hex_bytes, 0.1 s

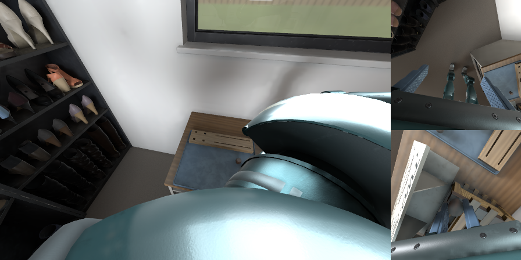R 461 463 377, 0 100 0, -50 0 87, 28. L -459 176 177, 0 100 0, 74 0 67, 110. Base. Head -42 47. Camera 671, 0 73 68, 100 0 0

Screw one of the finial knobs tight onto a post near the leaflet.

80080680D804800A4FFF9800800800800800800000800800800800800
